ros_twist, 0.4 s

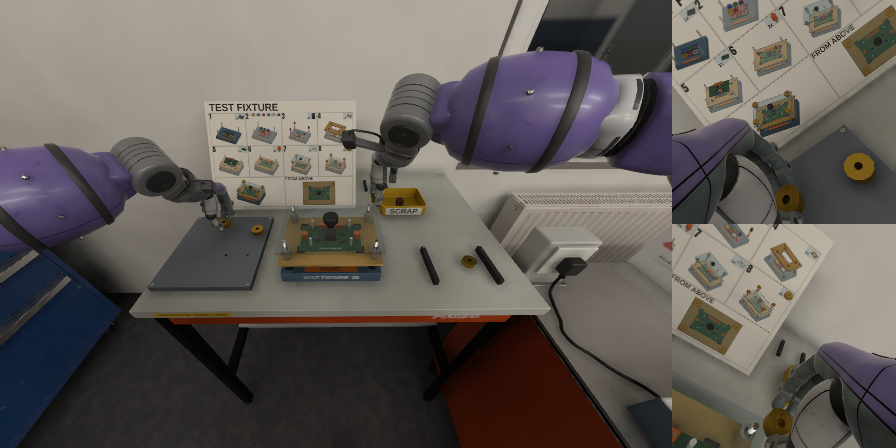R 623 -93 132, 0 0 -100, 100 -9 0, 22, tips 15 28 124, 24 66 125, 6 65 126, -10 42 57. L 626 278 54, 0 0 -100, -100 0 0, 22, tips 15 -28 124, 24 -64 126, 6 -64 125, -10 -40 61. Base. Head 0 40. Camera 200 0 408, 76 0 -65, 0 -100 0

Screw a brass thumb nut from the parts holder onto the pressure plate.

right_twist: {linear: {x: 0.000, y: 0.000, z: 0.000}, angular: {x: 0.00, y: 0.00, z: 0.00}}
right_gripper: {position: 0.007}
right_thumb: {thumb_x: 0.000, thumb_y: 0.001, thumb_z: 0.001}
right_index: {index_x: -0.001, index_y: -0.003, index_z: -0.001}
right_middle: {middle_x: 0.000, middle_y: -0.003, middle_z: -0.001}
right_ring: {ring_x: 0.000, ring_y: 0.001, ring_z: -0.004}
left_twist: {linear: {x: -0.082, y: -0.109, z: 0.159}, angular: {x: 0.00, y: -0.01, z: -0.08}}
left_gripper: {position: 0.007}
left_thumb: {thumb_x: -0.002, thumb_y: 0.012, thumb_z: 0.004}
left_index: {index_x: -0.001, index_y: -0.007, index_z: 0.002}
left_middle: {middle_x: 0.000, middle_y: -0.007, middle_z: 0.002}
left_ring: {ring_x: 0.000, ring_y: -0.003, ring_z: -0.010}
cmd_vel: {linear: {x: 0.000, y: 0.000}, angular: {z: 0.000}}
head: {pan: 0.00, tilt: 0.00}
